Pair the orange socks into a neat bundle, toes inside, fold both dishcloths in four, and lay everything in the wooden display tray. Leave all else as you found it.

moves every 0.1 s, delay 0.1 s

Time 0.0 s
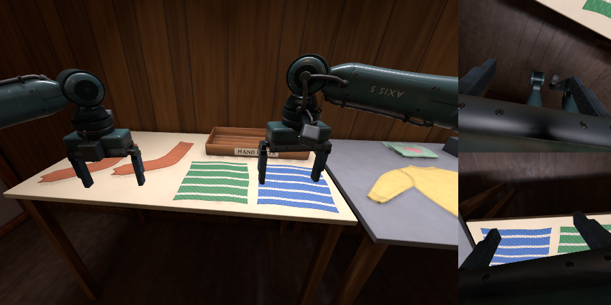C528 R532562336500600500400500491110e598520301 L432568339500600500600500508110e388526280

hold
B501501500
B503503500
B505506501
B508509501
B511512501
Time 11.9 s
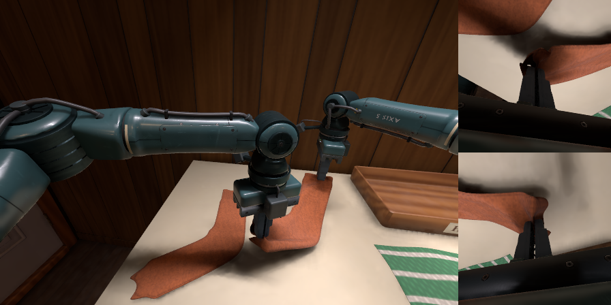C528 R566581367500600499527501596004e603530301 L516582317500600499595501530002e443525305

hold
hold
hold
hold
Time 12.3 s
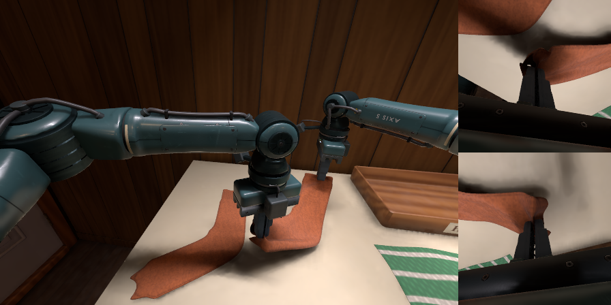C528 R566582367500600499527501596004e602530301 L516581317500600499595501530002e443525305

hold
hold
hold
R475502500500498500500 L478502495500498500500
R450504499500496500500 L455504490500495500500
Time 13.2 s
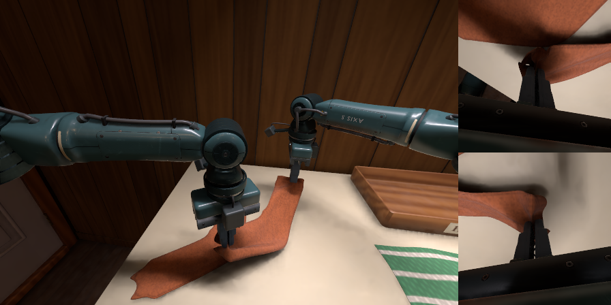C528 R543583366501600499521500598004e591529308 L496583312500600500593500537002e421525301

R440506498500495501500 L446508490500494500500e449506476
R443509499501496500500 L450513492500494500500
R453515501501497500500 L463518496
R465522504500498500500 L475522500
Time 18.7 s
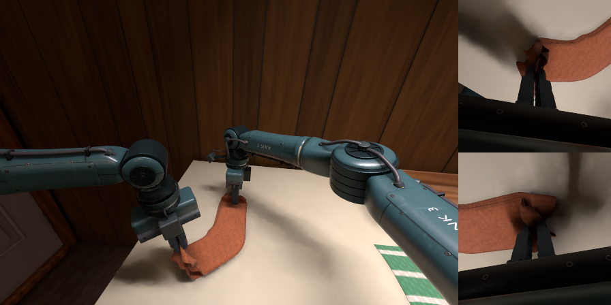C528 R503606367499599489512511599009e554543317 L474592316510599506588488546005e396534290

L525494515507478492500e512494507
L531494518508473491500e516493510
L530496519508474491500e518496511
R500505498 L527501521506479492500e520501512
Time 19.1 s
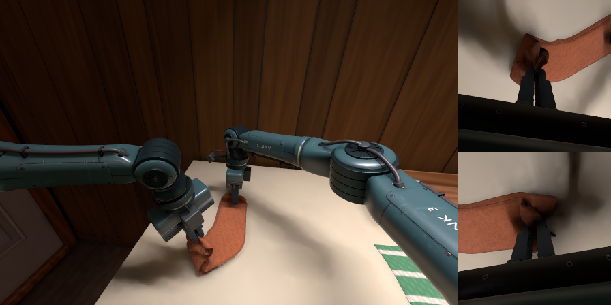C528 R503606367499599489512511599009e554543317 L484590322517597520568474568005e401532293

L524507522504486494500e520504512
L521514523503493497500
L517520522
L512526517
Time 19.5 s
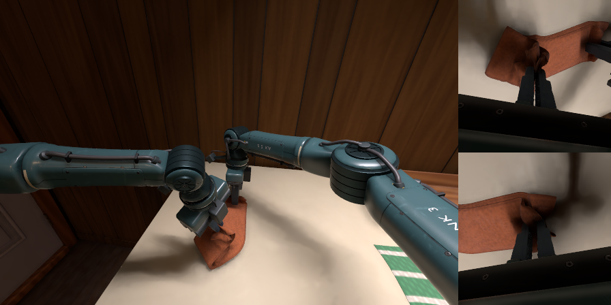C528 R503606366499599489512511599009e554543317 L494594332519594528553466577005e409534299

L507528510500500500510
L503519505500500499507
L502506503500500499518
L501499502
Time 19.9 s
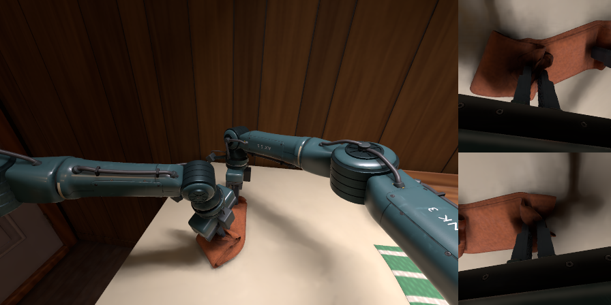C528 R503606366499599489512511599009e554543317 L496603336520594528553466577012e414540301

L501498501
hold
hold
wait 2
L494477498497500502503
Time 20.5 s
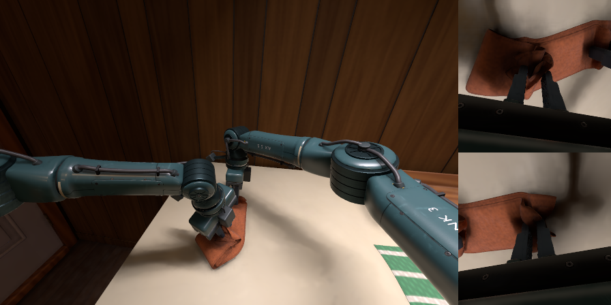C528 R503606366499599489512511599009e554543317 L497602336520594528553466577022e414540302

L486456496493499505500e497472495
L474457494484499513500
R500502497 L464470492476500518500
R499488493501504499500 L461482487481501512500
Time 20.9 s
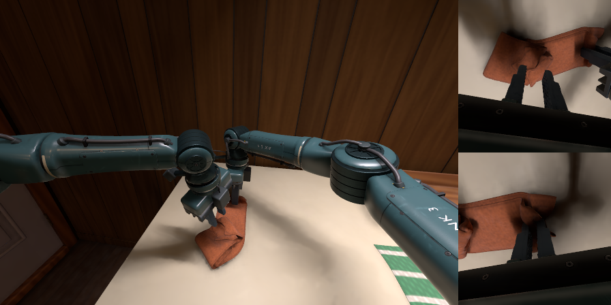C528 R503606366499599489512511599009e554543317 L490588334510598517555480581025e414531300

R498473487504508498500 L459490483492500505504
R497465481506510498500 L458495481
R496468475506510498500 L459495481
R497476469506510497500 L459496482
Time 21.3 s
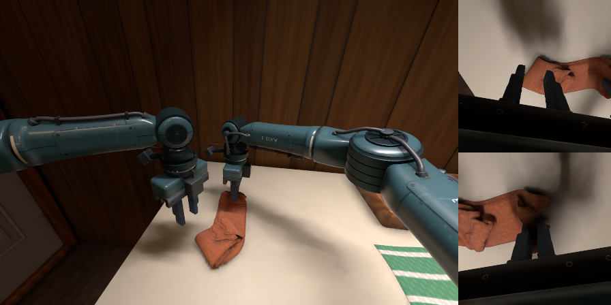C528 R502597361500600495521505598009e561536316 L473583327500600500556500583029e406529295

R497483465506510497500 L460496482499500500504e465499473
R496489462505510498500 L460495482
R494493461505510498500 L460495482
R490500462506511498500 L459495482
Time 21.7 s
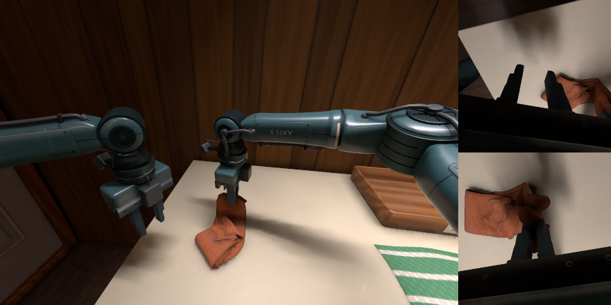C528 R501589346504600504536495593009e568527314 L456581319500600500556500583033e390529283

R485507464506511498500 L459495482500500500504
R481514466506511497500e480491500 L459495482
R480519470505510497500 L460496482500500500503
R483526476503507498500 L460496482
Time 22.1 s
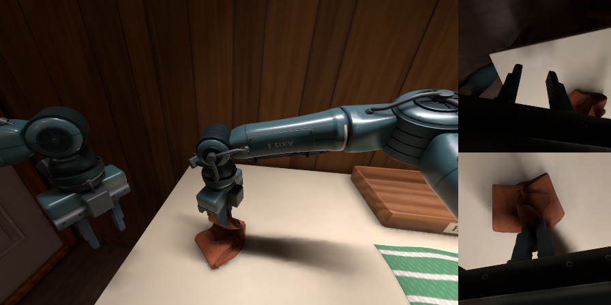C528 R496591331508599512550485585008e565522313 L438578311500600500556500583037e377532268

R488529483501504500508 L463496483
R493520491 L477497489
R498507497500500500500 L492499496
R500501500500500500497
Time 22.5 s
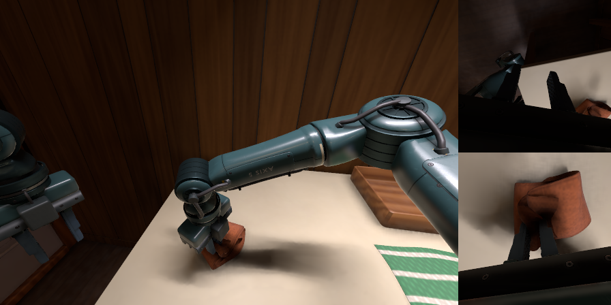C528 R491601323511598515555481581016e557525314 L424577304500600500556499583040e370536253

L500500501
hold
R499500498500499500504
R492498488
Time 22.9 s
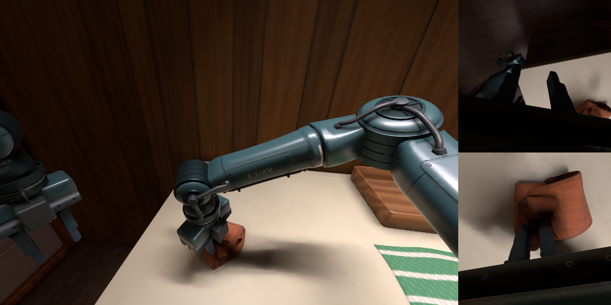C528 R491602323511598515555481581014e557525314 L424577304500600500556500583040e370536253

R483496476500500500500
R479495471
R481493474
R493482490
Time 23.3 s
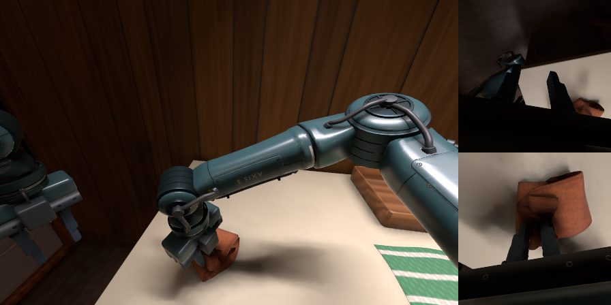C528 R485600314511598515555481581018e551524314 L424577304500600500556500583040e370536253

R507473509500500500503
R519479528
R526493537
R528504539
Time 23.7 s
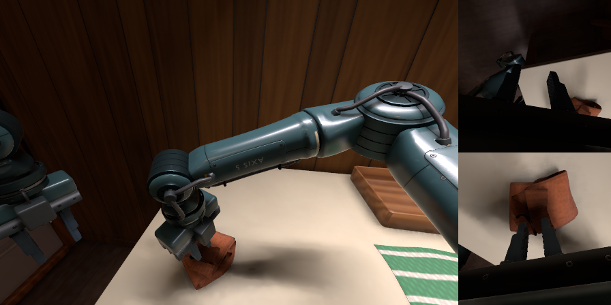C528 R486592317511598516555481581021e554520313 L424577304500600500556500583040e370536253

R524509533
R511516515
R497520496e494506502
R488515483
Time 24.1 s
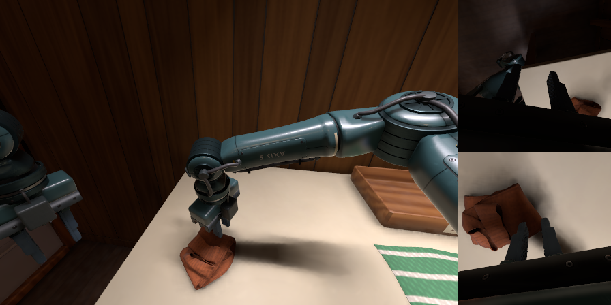C528 R495595329510598515555482581021e562524314 L424577304500600500556500583040e370536253

R484507478
R483503476
R482503476
R482503475
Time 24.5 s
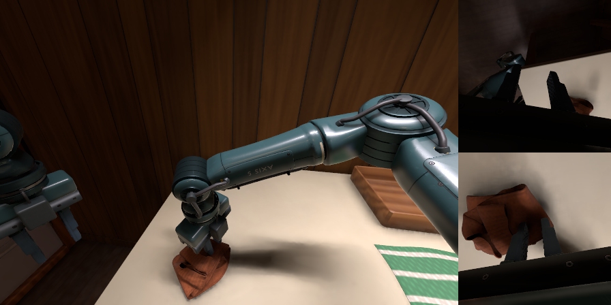C528 R489600321511598516555481581021e556524314 L424577304500600500556500583040e370536253

R482504475
R483505476
R483505476499500500504
R485499478
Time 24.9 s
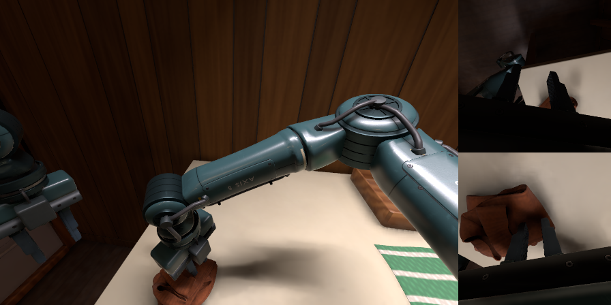C528 R482601310511598516555481581021e547524313 L424577304500600500556500583040e370536253

R488490482500499500515
R494479492499495500500
R500472503498489500520
R506479512497477500500
